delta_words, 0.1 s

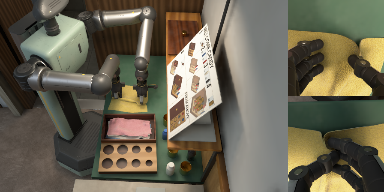R -175 1246 987, 0 100 1, -1 -1 100, 0, tips 0 -3 140, 23 -3 143, 0 9 147, -23 -5 143. L -16 1241 961, 0 100 2, -3 2 -100, 38, tips 0 28 144, 23 -28 147, 0 -27 147, -23 -27 146. Base. Camera 2065, 0 78 62, 100 0 0

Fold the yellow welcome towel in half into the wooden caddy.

R down 2t500508496i500499500m500488495r500500500 L left 1 down 2 near 3 tipaway 0 close 4t500498500i500502500m500501500r500501500 B500500500
